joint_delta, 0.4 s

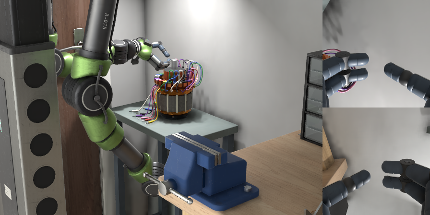R joints 4 -22 62 -141 -57 66, 391 -283 -1, 100 7 0, -7 100 1, 14, tips 0 -16 130, 12 15 131, -12 15 131. L joints 16 -11 103 80 -2 146, 602 291 183, 86 -27 -44, 49 68 54, 20, tips 0 19 130, 12 -18 131, -12 -18 131. Torso joints 665. Base. Camera -619 -1354 672, 55 77 -32, 81 -59 -1

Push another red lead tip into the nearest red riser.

Rt500500500i500500500m500500500 L516522517229371608501t500500500i500500500m500500500 B500500500
